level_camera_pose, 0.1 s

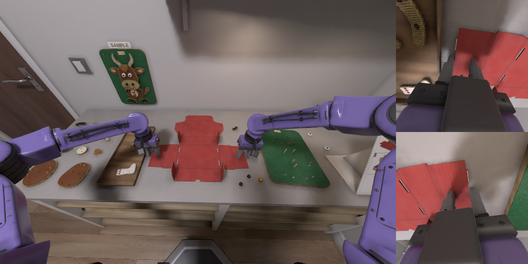R 225 549 385, -7 100 0, 100 7 -2, 36. L -222 548 394, 7 100 0, 100 -7 -2, 36. Base. Head 0 45. Camera 563, 0 71 71, 100 0 0
R556637346493600500600507498036 L444637349507600500600493498036 B500500500 E500500

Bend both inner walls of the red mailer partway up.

R555637346492600500600508498035 L446637349508600500600492498035
